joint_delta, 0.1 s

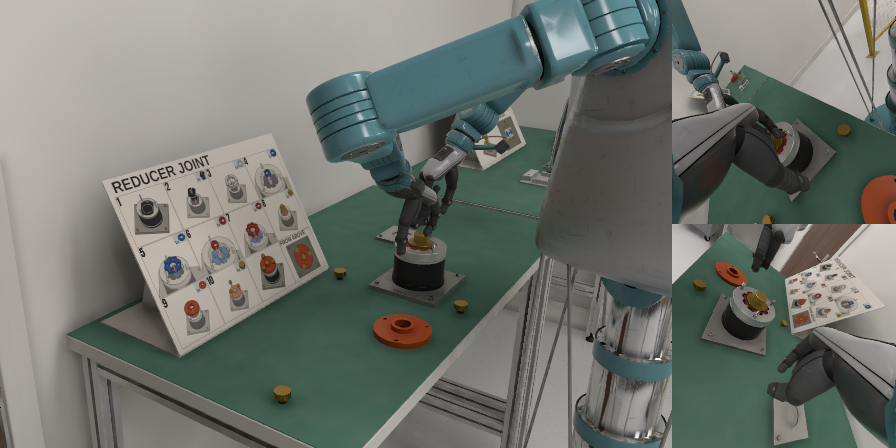R joints 92 14 -145 71 7 19 84, 491 -80 104, 0 0 -100, 25 97 0, 10, tips 16 29 124, 15 65 126, 7 43 74. L joints 61 49 -91 104 87 -39 -39, 368 128 124, 1 -1 -100, -8 100 -1, 42, tips 15 -4 125, 16 -79 111, 6 -44 74. Torso joints 469. Base. Camera -364 1022 589, 68 -64 -36, -68 -73 3

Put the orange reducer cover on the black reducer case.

R500500500500500500500501t500499500i500501499m500500500 L460571507514565507368498t500498495i500501497m500500500
